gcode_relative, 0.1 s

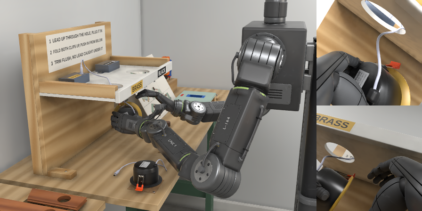R 491 -46 190, 79 53 -32, 38 -1 92, 69, tips 13 -2 104, 18 80 105, 3 80 105, -11 81 102, -24 81 89. L 519 30 177, 41 -90 -14, -91 -39 -17, 77, tips 12 4 104, 17 -89 104, 3 -83 107, -10 -83 102, -23 -83 88. Base. Camera 1 1207 588, 31 -91 -28, -95 -32 -1

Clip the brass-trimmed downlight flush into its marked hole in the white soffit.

T1 G91 G1 X-1.9 Y8.0 Z0.1 A-0.7 B0.3 C-3.6 S69.3
T2 G91 G1 X0.0 Y0.0 Z0.0 A0.0 B0.0 C0.0 S61.9
